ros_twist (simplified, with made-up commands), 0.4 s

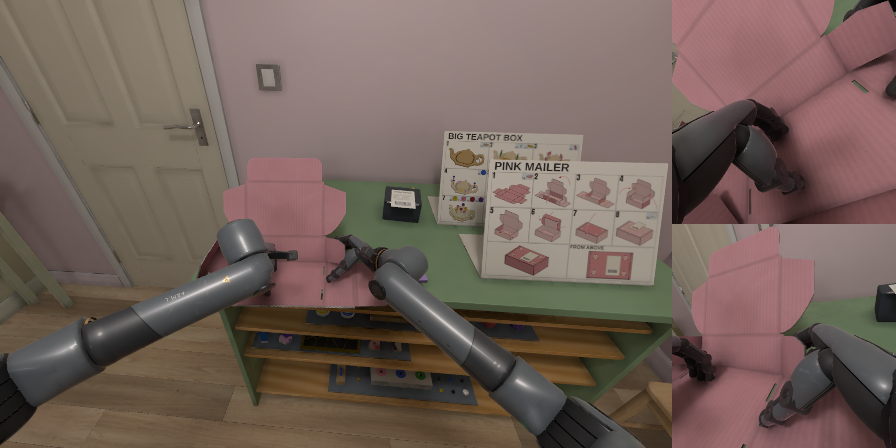R 685 -6 827, 12 77 -62, 99 -2 16, 96, tips 17 -7 123, 29 107 123, 6 103 125, -18 107 120. L 635 152 819, -1 3 -100, -100 -8 0, 64, tips 17 -6 124, 27 -86 124, 6 -85 124, -16 -88 121. Base. Camera 133 -3 1322, 83 -2 -56, -3 -100 0

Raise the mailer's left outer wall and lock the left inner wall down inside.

right_twist: {linear: {x: 0.008, y: -0.006, z: 0.030}, angular: {x: 0.29, y: 0.21, z: 0.06}}
right_gripper: {position: 0.092}
right_thumb: {thumb_x: 0.031, thumb_y: 0.009, thumb_z: 0.007}
right_index: {index_x: 0.000, index_y: 0.000, index_z: 0.000}
right_middle: {middle_x: 0.000, middle_y: 0.000, middle_z: 0.000}
right_ring: {ring_x: 0.000, ring_y: 0.000, ring_z: 0.000}
left_twist: {linear: {x: 0.020, y: -0.027, z: -0.010}, angular: {x: 0.00, y: 0.00, z: 0.00}}
left_gripper: {position: 0.069}
left_thumb: {thumb_x: 0.000, thumb_y: 0.000, thumb_z: 0.000}
left_index: {index_x: 0.000, index_y: -0.001, index_z: 0.003}
left_middle: {middle_x: 0.000, middle_y: -0.008, middle_z: 0.000}
left_ring: {ring_x: 0.000, ring_y: 0.000, ring_z: 0.000}
cmd_vel: {linear: {x: 0.000, y: 0.000}, angular: {z: 0.000}}
